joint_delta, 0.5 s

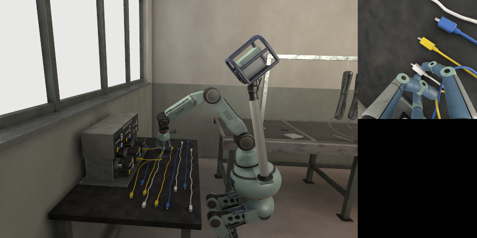R joints -4 19 92 -29 59 -70, 525 -66 20, 1 -40 -92, 0 92 -40, 29, tips 0 29 102, 16 10 147, -17 10 146. Torso joints 45. Base. Camera 343 1421 599, 5 -97 -24, -100 -6 3

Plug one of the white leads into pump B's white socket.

R501500501500499500482t500500500i487493498m513492498 B500500500
